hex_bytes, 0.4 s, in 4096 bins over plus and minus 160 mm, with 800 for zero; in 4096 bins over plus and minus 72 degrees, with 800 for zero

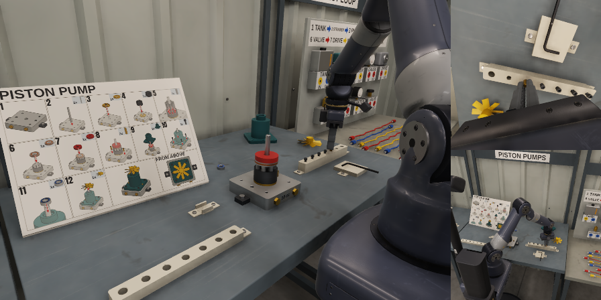R 346 303 886, -1 100 0, -32 0 -95, 6. Base. Camera 352, 0 34 94, 100 -1 0

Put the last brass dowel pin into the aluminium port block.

7F780A681800800800FFF800800800
